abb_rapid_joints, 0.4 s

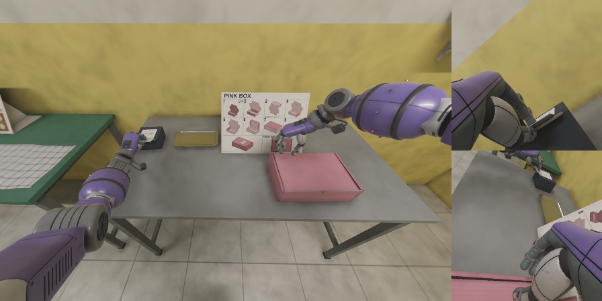R joints 111 49 -111 73 -51 53 123, 546 -237 170, -9 -3 -100, 41 91 -7, 26, tips 15 27 125, 21 68 125, 4 68 125, -13 68 122. L joints 56 21 2 30 -32 23 44, 706 405 84, 77 5 -64, -63 -4 -77, 0, tips 15 -41 124, 21 -54 125, 4 -54 126, -13 -52 121. Torso joints 487. Base. Head 0 45. Camera 137 -1 581, 71 0 -71, 0 -100 0
T_ROB_R: MoveAbsJ [111.0,48.7,-111.4,72.6,-51.2,53.1,123.3], vmax, fine, tool0;
T_ROB_R: g_MoveTo 26.2;
T_ROB_R: Set_thumb [15.0,26.5,124.7];
T_ROB_R: Set_index [20.7,67.8,125.3];
T_ROB_R: Set_middle [4.1,67.8,125.5];
T_ROB_R: Set_ring [-12.6,68.3,121.9];
T_ROB_L: MoveAbsJ [56.5,21.1,2.5,30.4,-31.8,23.1,44.3], vmax, fine, tool0;
T_ROB_L: g_MoveTo 0.0;
T_ROB_L: Set_thumb [15.1,-40.7,123.6];
T_ROB_L: Set_index [21.3,-53.8,125.0];
T_ROB_L: Set_middle [4.1,-54.4,126.1];
T_ROB_L: Set_ring [-12.8,-51.9,121.1];
Set_torso [486.5];
Set_base [0.0,0.0,0.0];
Set_head [-0.1,44.9];

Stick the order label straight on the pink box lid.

T_ROB_R: MoveAbsJ [111.3,48.9,-111.5,73.1,-51.3,53.0,123.5], vmax, fine, tool0;
T_ROB_R: g_MoveTo 25.9;
T_ROB_R: Set_thumb [15.0,26.1,124.2];
T_ROB_R: Set_index [20.7,67.7,125.6];
T_ROB_R: Set_middle [3.6,67.0,125.4];
T_ROB_R: Set_ring [-12.6,68.1,121.9];
T_ROB_L: MoveAbsJ [52.6,22.6,-0.2,38.2,-31.9,18.6,49.1], vmax, fine, tool0;
T_ROB_L: Set_thumb [16.5,-52.3,119.4];
T_ROB_L: Set_index [20.3,-47.0,122.1];
T_ROB_L: Set_middle [4.1,-46.6,122.2];
T_ROB_L: Set_ring [-12.0,-48.8,119.9];
Set_base [-0.1,-0.2,0.0];
